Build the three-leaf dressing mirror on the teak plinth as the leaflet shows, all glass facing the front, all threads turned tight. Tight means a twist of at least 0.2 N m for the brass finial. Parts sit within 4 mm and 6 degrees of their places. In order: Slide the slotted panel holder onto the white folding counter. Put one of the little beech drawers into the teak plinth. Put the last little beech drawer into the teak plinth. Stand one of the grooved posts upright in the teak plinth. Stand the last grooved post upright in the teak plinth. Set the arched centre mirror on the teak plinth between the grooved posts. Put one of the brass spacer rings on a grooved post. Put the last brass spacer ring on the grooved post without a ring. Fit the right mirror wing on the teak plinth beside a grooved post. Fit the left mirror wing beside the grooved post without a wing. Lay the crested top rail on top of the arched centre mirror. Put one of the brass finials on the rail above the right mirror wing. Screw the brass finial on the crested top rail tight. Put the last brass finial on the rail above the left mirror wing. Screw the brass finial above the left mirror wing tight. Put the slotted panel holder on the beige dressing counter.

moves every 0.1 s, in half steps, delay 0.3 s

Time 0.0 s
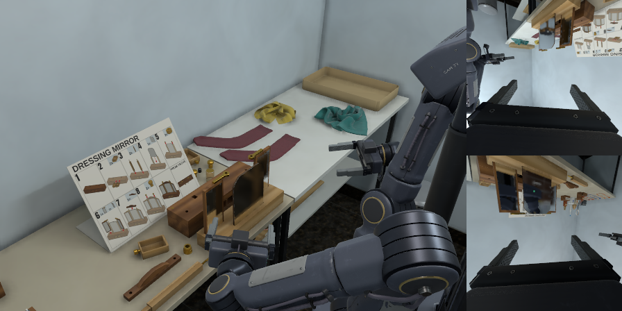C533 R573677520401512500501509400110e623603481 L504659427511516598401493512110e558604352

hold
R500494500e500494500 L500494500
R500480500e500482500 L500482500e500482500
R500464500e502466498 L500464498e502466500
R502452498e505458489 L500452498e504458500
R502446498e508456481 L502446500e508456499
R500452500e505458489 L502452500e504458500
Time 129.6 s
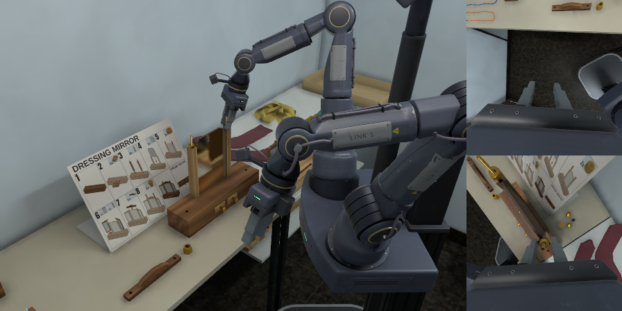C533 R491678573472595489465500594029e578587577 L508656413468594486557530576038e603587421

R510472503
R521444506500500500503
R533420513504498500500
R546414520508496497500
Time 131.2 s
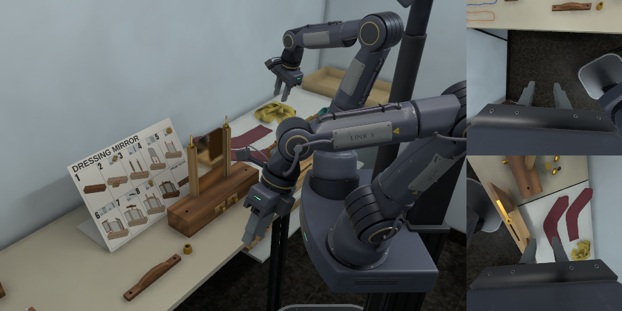C533 R543664603486597521441475577032e595583531 L508656413468594487557530576038e603587421

R593556548492484477500
R572568538494486480500
R542564524497492488500
R519548512499496494500
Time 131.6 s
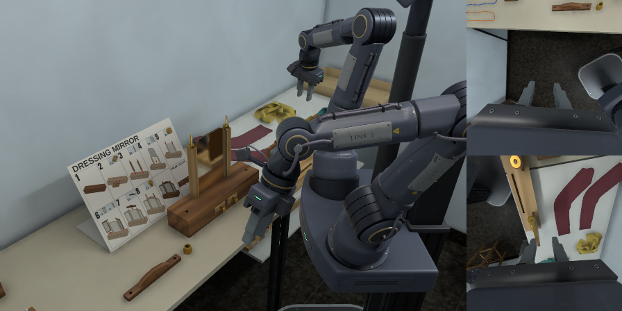C533 R567671615502599516427491568032e591582539 L508656413468594487557530576038e603587421

R507526505
R502508502500500498500
hold
hold
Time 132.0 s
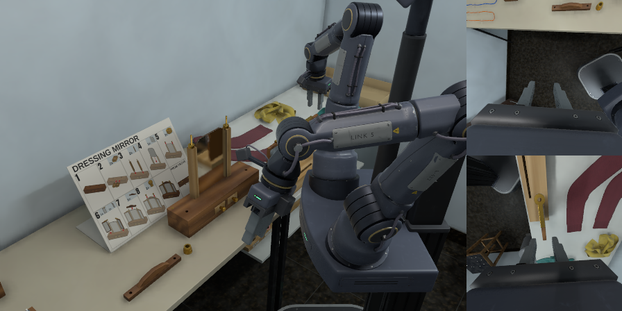C533 R577683621510599513423499563032e587581551 L508656413468594487557530576038e603587421

R502520502
R505542506
R507556509
R509562509
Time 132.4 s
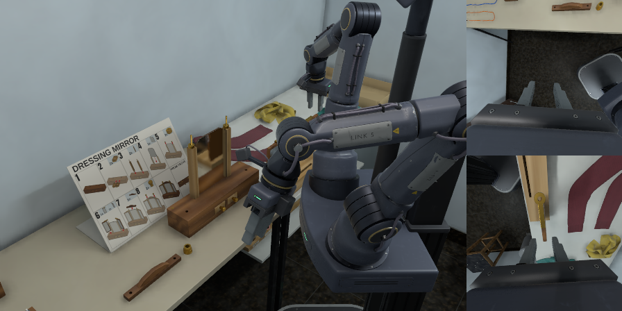C533 R577684621511599513423500563032e587581552 L508656413468594486557530576038e603587421

R507552507502498500500
R504538504
R504520502
hold
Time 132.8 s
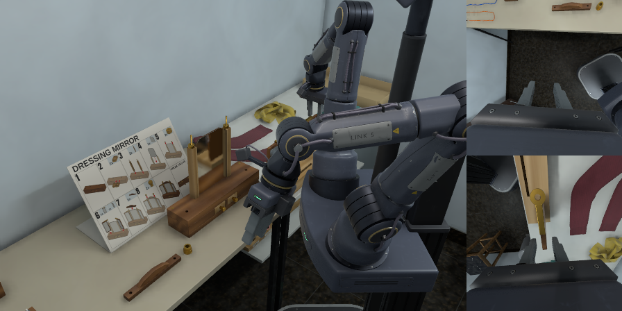C533 R578696623511599513423500563032e583583561 L508656413468594487557530576038e603587421

R500498500500500500500
hold
R500498500500500500468
hold
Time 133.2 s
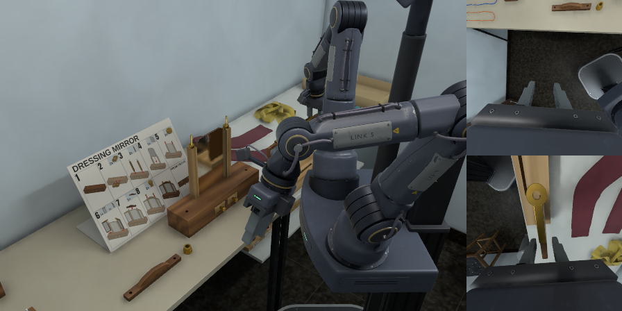C533 R579701624511598514422500563032e582584566 L508656413468594486557530576038e603587421

hold
hold
hold
hold
hold
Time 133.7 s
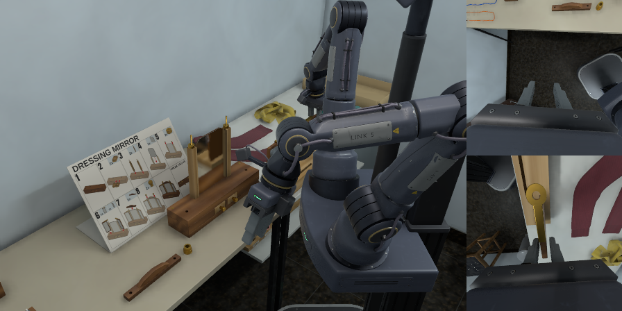C533 R579701624511598514422500563013e582584566 L508656413468594486557530576038e603587421

hold
R500476498
R500452498
R502434500
R498426498
R485420489500504500500e515494442
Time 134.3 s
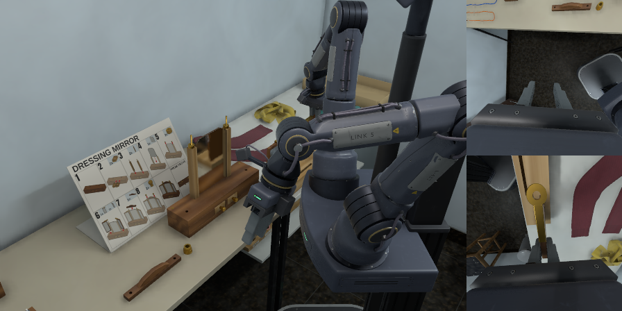C533 R579699624511598514422500563010e582583564 L508656413468594486557530576038e603587421

R466422477500510500500
R436436460500514500500
R411456448498516502500
R398468439498520502500
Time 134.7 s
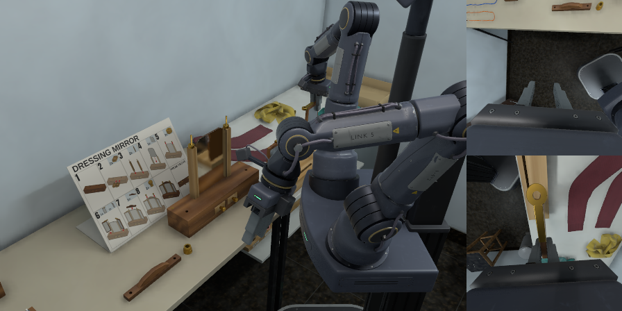C533 R577684623511598514423500563010e586581553 L508656413468594486557530576038e603587421

R394476436498522502500e500500498
R393480434498522500500
R394484436498522500500
R392486436500522502500
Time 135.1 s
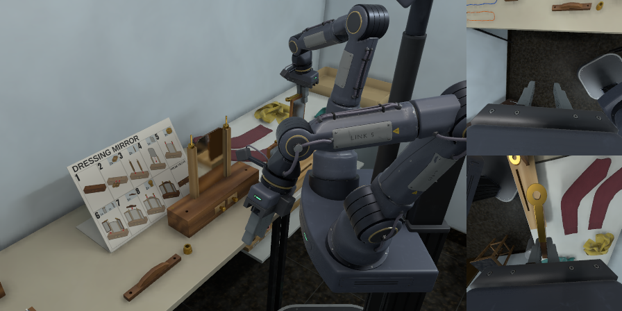C533 R560673613513598512431500572010e590581545 L508656413468594486557530576038e603587421

R396486437500522502500
R394486436498520502500
R402490441498516500500
R419508451498514500500
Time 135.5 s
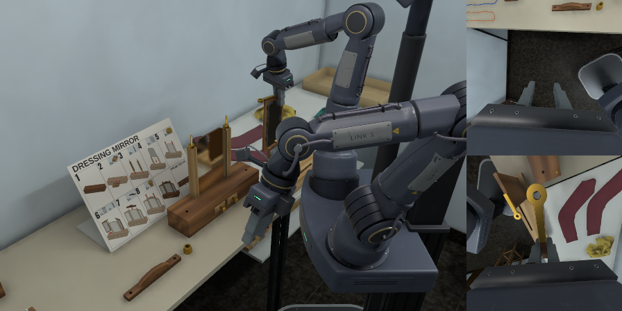C533 R538669599515598510444500583010e588581551 L508656413468594486557530576038e603587421

R443528465498510502500
R470540483498506502500
R491538493
R502522498
